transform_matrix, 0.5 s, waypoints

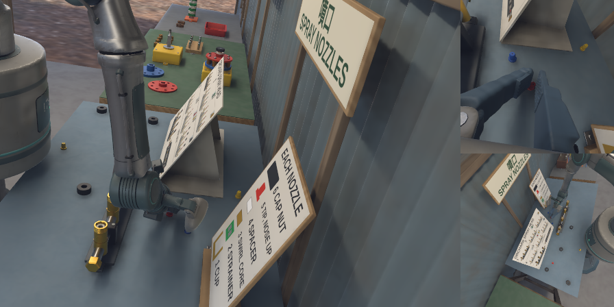R 476 -238 846, 43 62 -66, 85 -52 6, 9. Base. Camera 317 -1025 1460, 29 83 -48, 96 -24 16
matrix: 0.303 0.851 0.428 0.476 0.585 -0.521 0.622 -0.238 0.752 0.062 -0.656 0.846; gripper: 0.009
base: 0.000 0.000 0.000

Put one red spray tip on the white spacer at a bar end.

matrix: 0.304 0.841 0.448 0.454 0.588 -0.536 0.606 -0.255 0.750 0.079 -0.657 0.898; gripper: 0.007
